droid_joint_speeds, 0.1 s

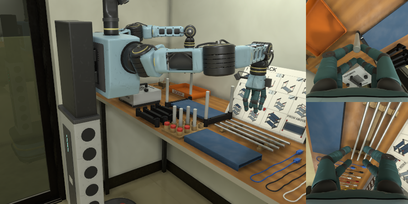R joints 117 74 -117 96 97 -89 3, 460 -418 939, -1 0 -100, 96 29 0, 27, tips 19 -21 131, 19 22 131, -19 22 131, -19 -21 131. L joints 102 21 -98 62 -79 91 -86, 584 132 973, 0 0 -100, -59 -81 0, 11, tips 19 13 130, 19 -14 130, -19 -6 128, -19 6 128. Torso joints 642. Base. Camera -438 -1070 1297, 52 80 -31, 84 -54 1

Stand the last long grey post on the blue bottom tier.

[0.00, 0.00, 0.00, 0.00, 0.00, 0.00, 0.00, 0.75, 0.000, 0.000, 0.000, 0.000, 0.000, 0.000, 0.000, 0.000, 0.000, 0.000, 0.000, 0.000, -0.04, 0.03, -0.02, 0.07, -0.02, -0.05, 0.04, 1.00, 0.000, 0.000, 0.000, 0.000, 0.000, 0.000, 0.000, 0.017, -0.009, 0.000, -0.017, -0.009, 0.000, 0.000, 0.000, 0.00]
